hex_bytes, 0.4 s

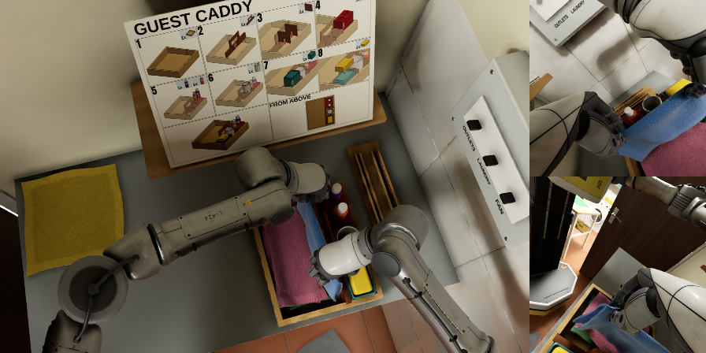R 148 1052 159, -3 100 -1, -97 -3 -25, 1, tips 18 44 133, 27 61 135, 7 61 135, -11 56 132. L 105 1052 328, 2 100 1, -97 2 -25, 0, tips 18 -46 132, 25 -63 135, 6 -63 135, -11 -58 132. Base. Camera 2083, 1 94 34, 100 -1 0

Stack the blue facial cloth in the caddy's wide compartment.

7B6770910800800800FFF8008008008008008008008008008008008007C0773919800800800FFF800800800800800800800800800800800800800800800
